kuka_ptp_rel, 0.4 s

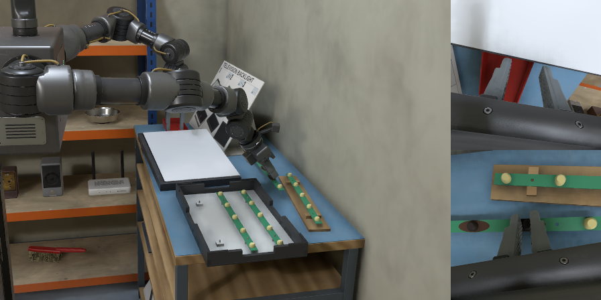R joints 88 -9 -117 45 -45 -9 -42, 747 27 867, 56 12 -82, 21 -98 0, 13. L joints 106 56 -125 96 -71 4 -135, 493 479 888, -1 7 -100, -99 -10 0, 40. Torso joints 722. Camera 263 -1584 1519, 19 93 -33, 98 -19 3

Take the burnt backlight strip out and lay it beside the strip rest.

R: PTP_REL {A1 -1.64, A2 -0.43, A3 -0.68, A4 -1.47, A5 1.28, A6 -0.15, A7 -0.66}
R: GRIP(0.0)
